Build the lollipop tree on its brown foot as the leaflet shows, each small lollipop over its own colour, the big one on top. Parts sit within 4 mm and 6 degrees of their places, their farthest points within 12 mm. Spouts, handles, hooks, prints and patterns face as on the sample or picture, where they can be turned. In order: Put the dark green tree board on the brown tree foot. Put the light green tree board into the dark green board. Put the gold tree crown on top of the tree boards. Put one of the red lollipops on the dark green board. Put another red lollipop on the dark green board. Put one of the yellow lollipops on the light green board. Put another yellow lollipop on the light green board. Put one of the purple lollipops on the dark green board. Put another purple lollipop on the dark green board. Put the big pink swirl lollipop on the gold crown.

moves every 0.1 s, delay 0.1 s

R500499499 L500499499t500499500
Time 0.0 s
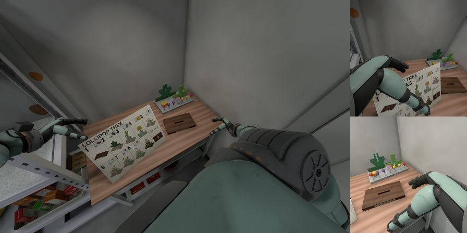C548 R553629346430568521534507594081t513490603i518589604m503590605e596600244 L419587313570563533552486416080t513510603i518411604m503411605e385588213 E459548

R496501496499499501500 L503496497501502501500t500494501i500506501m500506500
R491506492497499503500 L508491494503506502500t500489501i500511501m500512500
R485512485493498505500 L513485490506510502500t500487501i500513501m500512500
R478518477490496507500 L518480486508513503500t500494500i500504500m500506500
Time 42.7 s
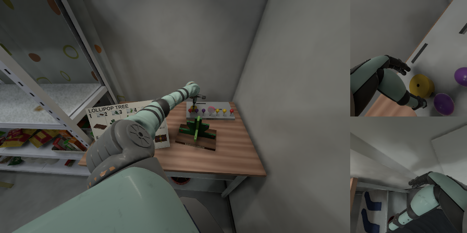C544 R561646202489527596573567489081t513490603i518589604m503590605e502586117 L531642425498600491478491403063t513499604i518423605m503422605e480584349 E556542

L500515497501496500500t500494500i500506500m500505500
L500514498500498500500t500494500i500506500m500505500
L500509499t500495500i500506500m500505500
L500504499t500495500i500502500m500505500
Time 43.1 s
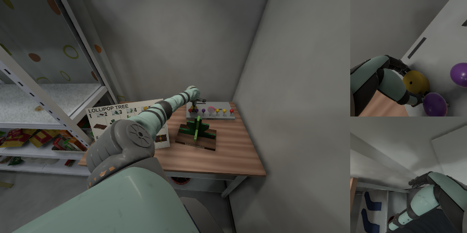C544 R561646202489527596573567489081t513490603i518589604m503590605e502586117 L530649424499600491483491402050t513492604i518430605m503429605e482586348 E556542

Lt500501500i499500500m500505500
Lm500505500
Lt501490500i500507500m500502500
Lt501477497i500513499m500504499
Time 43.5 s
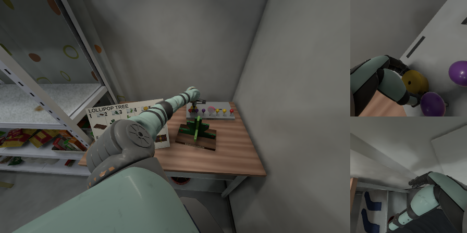C544 R561646202489527596573567489081t513490603i518589604m503590605e502586117 L530649424498600492483491402049t513494604i517430605m503433605e483586348 E556542

Lt502469494i500518497m501506498
L500497499m501508498
L500489499i499520496m501510498
L500478498
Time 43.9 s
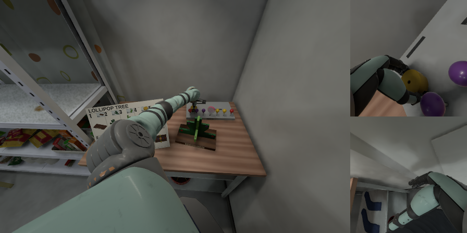C544 R561646202489527596573567489081t513490603i518589604m503590605e501586117 L530649424498600491483491402045t513490604i518432605m503432605e483586348 E556542

L499465495500502500500t502471493
L498455490500504500500
L499451481500505500500
L499452473500506500500
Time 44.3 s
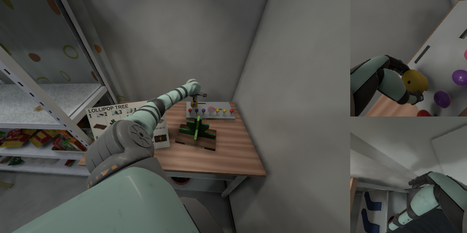C544 R561646202489527596573567489081t513490603i518589604m503590605e502586117 L530633421498600492480492402045t512490604i518432605m503432605e474584350 E556542

L499456465500506500500e467487503
L499462459499506500500
L498468455499506500500
L498472452499506500500
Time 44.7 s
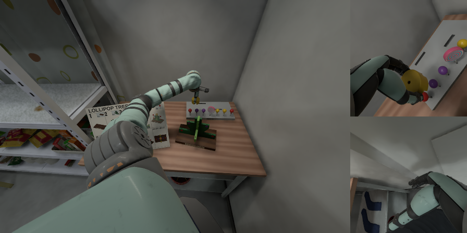C544 R561646202489527596573567489081t513490603i518589604m503590605e502586117 L530616406498600493471493405045t512490604i518432605m503432605e460579351 E556542

L498477449499506500500
L498481448499506500500
L499483447498506500500
L499487448498505500500t503471493
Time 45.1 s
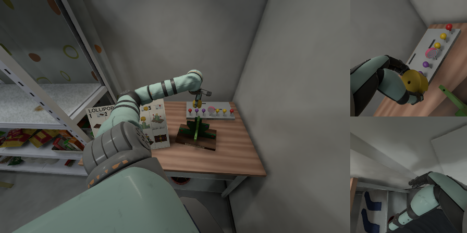C544 R561646202489527596573567489081t513490603i518589604m503590605e502586117 L529606381497600494461493408045t512490604i518432605m503432605e448571350 E556542

L498492452499505500500
L498497459499504500500
L500504473
L500510488
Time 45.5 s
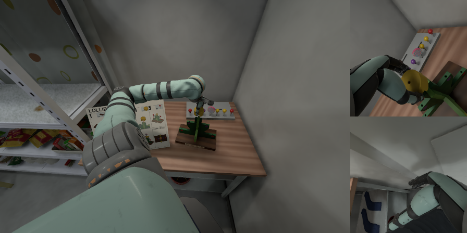C544 R561646202489527596573567489081t513490603i518589604m503590605e502586117 L528604365497600494456493410045t513490604i518432605m503432605e444568350 E556542

L501507496
hold
hold
hold
